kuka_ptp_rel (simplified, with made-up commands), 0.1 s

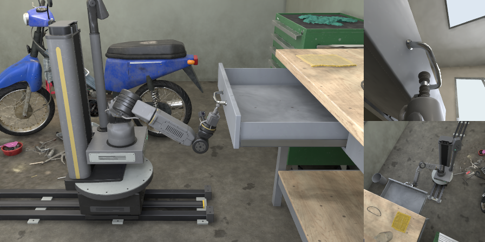R joints 78 59 56 94 123 99 -83, 530 -332 775, 37 -1 93, -92 -7 37, 40. Torso joints 15. Base. Camera 372 -1631 1282, 0 91 -41, 100 -1 -1

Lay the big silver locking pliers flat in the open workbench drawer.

PTP_REL {A1 1.35, A2 1.87, A3 0.63, A4 1.22, A5 -2.46, A6 0.44, A7 -1.28}
